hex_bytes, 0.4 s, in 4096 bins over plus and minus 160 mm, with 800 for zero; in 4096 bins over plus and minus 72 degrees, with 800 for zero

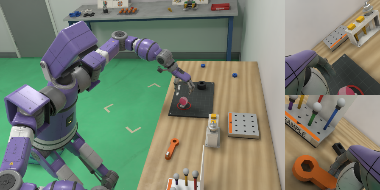R -124 947 549, 0 100 -1, 99 0 -14, 24, tips 15 27 124, 23 66 125, 7 66 125, -10 40 60. L 132 856 1293, 0 100 -1, -92 0 40, 55, tips 15 -12 124, 23 -82 125, 6 -82 125, -10 -40 66. Base. Camera 970, -6 55 83, 99 12 0

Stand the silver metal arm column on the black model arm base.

968834482800800800E6080080080080080080080080080080080A7E39FA65056E8038008206DD800800800800800800800800800800800800800800800
